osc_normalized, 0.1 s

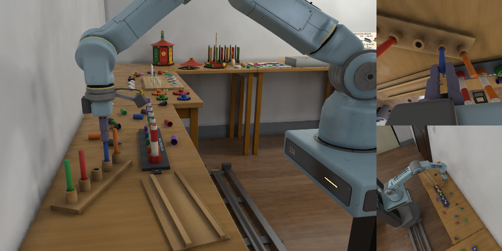R 668 -42 106, 0 0 -100, 1 -100 0, 10. Base. Camera 589 703 361, -15 -94 -30, -99 16 0

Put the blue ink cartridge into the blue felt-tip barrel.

[0.000, 0.000, 0.022, 0.000, 0.000, 0.000, 1.00, 0.000, 0.000, 0.000]
